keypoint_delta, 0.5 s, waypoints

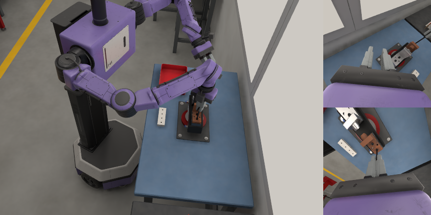R 228 913 782, 0 100 0, 85 0 -52, 4. L 306 900 1025, 53 58 -62, -76 0 -65, 26. Base. Camera 1980, 5 76 64, 100 -7 0

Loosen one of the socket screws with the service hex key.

R500493501509501502491501496 L501500500 B500500500
